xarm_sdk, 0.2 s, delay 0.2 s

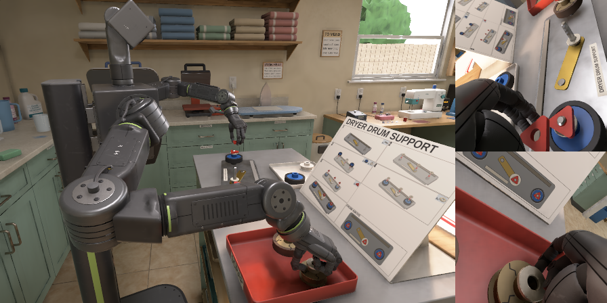R 322 -581 23, 0 0 -100, 87 -50 0, 22, tips 13 15 91, 14 63 92, 6 37 59, -9 34 52, -18 33 47. L 493 84 111, 0 0 -100, -13 99 0, 29, tips 13 -19 104, 20 -61 105, 5 -61 105, -9 -36 47, -18 -35 43. Base. Camera -36 -900 434, 42 85 -31, 90 -45 -1
right.set_servo_cartesian([321.5, -580.6, 23.1, 179.9, 0.0, 59.9])
right.set_gripper_position(234)
right.move_thumb(13.4, 15.3, 90.6)
right.move_index(13.6, 62.9, 91.6)
right.move_middle(5.6, 37.3, 59.0)
right.move_ring(-8.7, 34.4, 51.7)
right.move_little(-18.3, 33.1, 46.6)
left.set_servo_cartesian([492.7, 84.1, 110.6, 179.9, 0.0, -172.4])
left.set_gripper_position(306)
left.move_thumb(13.0, -19.1, 104.5)
left.move_index(20.1, -60.7, 105.3)
left.move_middle(5.0, -60.6, 105.1)
left.move_ring(-8.7, -35.9, 47.3)
left.move_little(-18.4, -35.1, 43.1)
base.move(0.0, 0.0, 0.0)

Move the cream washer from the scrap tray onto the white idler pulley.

right.set_servo_cartesian([324.1, -576.2, 32.1, 179.9, 0.0, 59.9])
right.set_gripper_position(230)
right.move_thumb(13.3, 15.9, 90.7)
right.move_index(13.6, 62.3, 91.6)
right.move_middle(5.6, 37.2, 61.4)
right.move_ring(-8.5, 34.3, 54.8)
right.move_little(-18.0, 33.9, 49.1)
left.set_servo_cartesian([492.6, 84.1, 110.7, 179.9, 0.0, -172.4])
left.set_gripper_position(148)
left.move_thumb(13.2, -29.0, 102.5)
left.move_index(18.9, -55.8, 104.3)
left.move_middle(5.5, -55.8, 104.2)
left.move_ring(-8.8, -36.1, 47.1)
left.move_little(-18.1, -35.1, 43.2)
base.move(0.1, 0.1, 0.0)
